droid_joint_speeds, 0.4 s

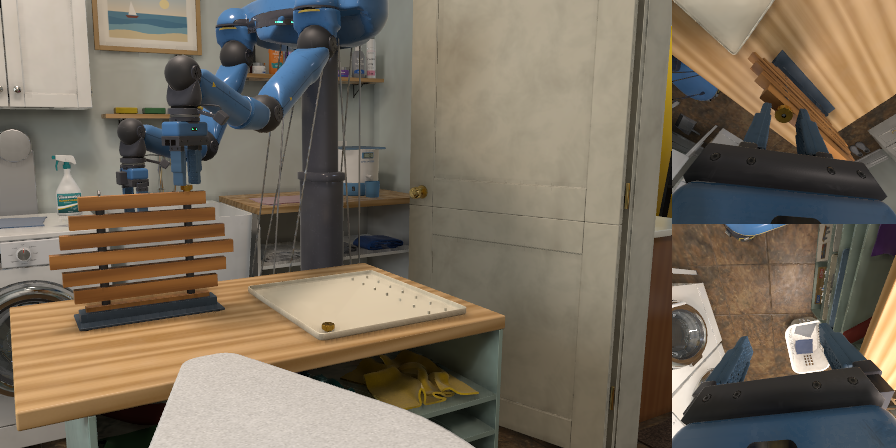R joints -22 28 77 0 -106 26, 561 -19 1006, 0 0 -100, 7 100 0, 94. L joints 22 50 61 0 -111 -92, 647 444 1131, 0 0 -100, 94 35 0, 36. Torso joints 818. Base. Camera 1295 1641 1245, -66 -73 -16, -74 67 0

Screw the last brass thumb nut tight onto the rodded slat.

[0.00, 0.00, 0.00, 0.00, 0.00, 0.00, 0.00, 0.26, 0.03, 0.02, -0.03, -0.05, 0.18, 0.61, 0.000, 0.000, 0.000, 0.000]
